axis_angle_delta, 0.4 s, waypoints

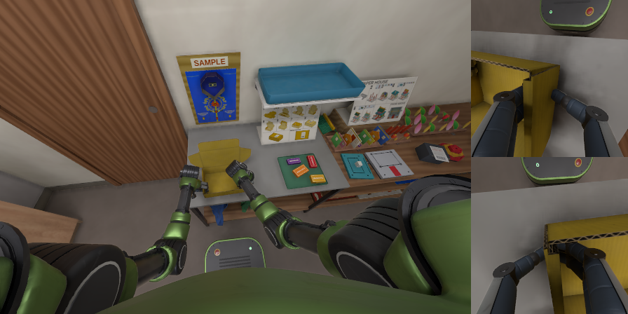R 477 -102 798, 0 5 -100, -3 100 5, 3, tips 0 -8 142, 12 12 145, -12 13 145. L 465 149 813, 2 -40 -92, -5 92 -40, 4, tips 0 10 142, 12 -11 145, -12 -11 145. Base. Head -6 57. Camera 102 -6 1725, 54 -5 -84, -10 -99 0

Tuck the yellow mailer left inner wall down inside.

right position: -0.1 -0.1 -0.2; rotation: -0.99 -0.05 -0.10 0.6; gripper: 0.0; thumb: 0.0 2.1 -1.4; index: 0.0 -1.5 -0.5; middle: 0.0 -1.4 -0.5
left position: 0.1 0.0 0.1; rotation: -0.90 -0.42 0.09 0.6; gripper: 0.1; thumb: 0.0 -2.0 -1.1; index: 0.0 1.9 -1.0; middle: 0.0 2.1 -1.0
base: 0.0 0.0 0.0
head: 0.2 0.0
